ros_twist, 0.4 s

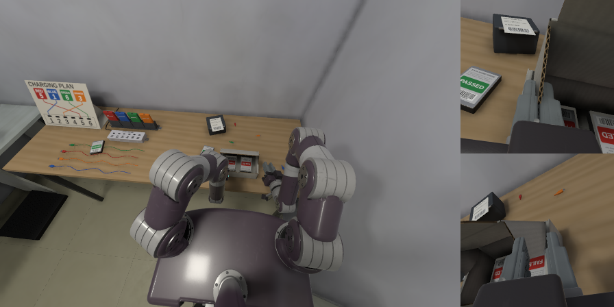R 416 -149 160, 93 21 -29, 10 -93 -37, 22. L 464 95 104, 99 2 -17, 2 -100 1, 6. Base. Camera 13 5 862, 55 5 -84, 9 -100 0

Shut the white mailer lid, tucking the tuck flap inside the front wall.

right_twist: {linear: {x: 0.061, y: 0.046, z: 0.235}, angular: {x: 0.34, y: 0.11, z: 0.92}}
right_gripper: {position: 0.034}
left_twist: {linear: {x: 0.000, y: 0.000, z: 0.001}, angular: {x: 0.00, y: 0.00, z: 0.00}}
left_gripper: {position: 0.000}
cmd_vel: {linear: {x: 0.000, y: 0.000}, angular: {z: 0.000}}
